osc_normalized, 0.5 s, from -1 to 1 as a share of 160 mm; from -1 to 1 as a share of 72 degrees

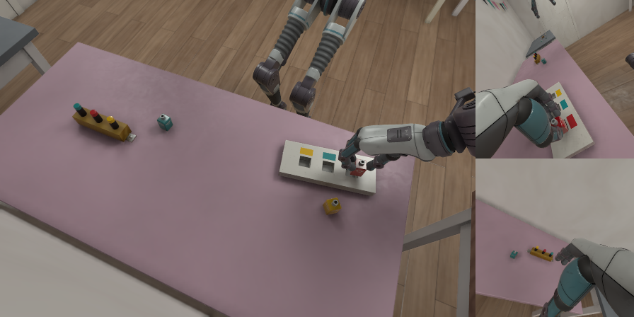R 626 -229 289, 0 0 -100, 100 0 0, 119, tips 21 -14 152, 30 130 154, 6 130 155. L 608 448 73, 1 0 -100, -39 92 -1, 22, tips 22 -36 153, 33 -78 155, 9 -78 155. Camera 1023 396 648, -37 -29 -88, -60 80 -1

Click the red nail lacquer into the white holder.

[0.000, 0.000, 0.000, 0.000, 0.000, 0.000, -1.00, 0.000, 0.000, 0.000, 0.000, 0.000, 0.000, 0.000, 0.000, 0.000, 0.017, -0.026, 0.014, -0.018, 0.010, -0.006, 0.89, 0.000, 0.000, 0.000, 0.000, 0.000, 0.000, 0.000, 0.000, 0.000]
